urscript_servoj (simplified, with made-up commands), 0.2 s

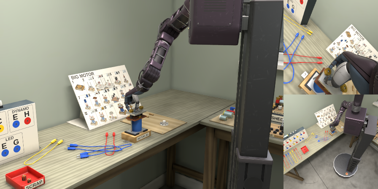R joints 53 54 -115 108 2 -66 123, 380 -248 149, 0 0 -100, 91 -42 0, 14, tips 11 20 104, 13 57 105, 6 37 53, -8 33 48, -18 34 43. Torso joints 926. Base. Camera 84 1118 599, 17 -95 -26, -98 -18 0
servoj([0.9262, 0.9474, -1.9992, 1.8918, 0.0336, -1.1596, 2.1554])
rq_move(211)
set_thumb([0.011, 0.020, 0.104])
set_index([0.013, 0.057, 0.105])
set_middle([0.006, 0.037, 0.053])
set_ring([-0.008, 0.033, 0.048])
set_little([-0.018, 0.034, 0.043])
set_torso([0.926])
set_base([0.000, 0.000, 0.0000])

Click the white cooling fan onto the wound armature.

servoj([0.9284, 0.9487, -1.9982, 1.8945, 0.0355, -1.1611, 2.1534])
rq_move(209)
set_thumb([0.012, 0.020, 0.104])
set_index([0.013, 0.059, 0.105])
set_middle([0.006, 0.037, 0.059])
set_ring([-0.008, 0.034, 0.052])
set_little([-0.018, 0.033, 0.047])
set_base([0.000, 0.000, 0.0001])
